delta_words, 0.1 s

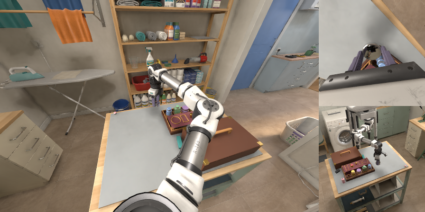R -24 436 588, 0 100 1, 40 -1 92, 52. Base. Camera 568, 0 62 78, 100 0 0

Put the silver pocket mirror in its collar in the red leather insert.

R right 46 up 6 near 36 tipaway 0 close 12 B500500500
